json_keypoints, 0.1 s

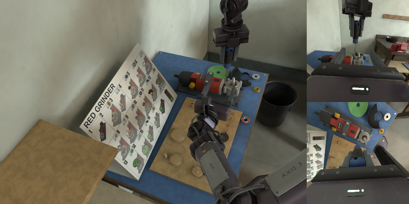R 422 -175 225, -2 4 -100, -87 -50 -1, 33. L 412 -54 192, 0 -100 1, -100 0 0, 75. Base. Camera 269 607 898, 36 -55 -75, -90 -43 -12
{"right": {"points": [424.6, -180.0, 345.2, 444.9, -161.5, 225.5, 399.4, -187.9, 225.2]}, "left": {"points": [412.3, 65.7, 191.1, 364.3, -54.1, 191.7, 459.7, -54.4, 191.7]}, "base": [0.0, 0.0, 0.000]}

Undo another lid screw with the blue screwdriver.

{"right": {"points": [421.5, -179.7, 345.6, 432.1, -173.7, 225.8, 411.7, -174.1, 225.7]}, "left": {"points": [412.4, 66.4, 191.3, 364.4, -53.4, 191.9, 459.8, -53.7, 191.9]}}
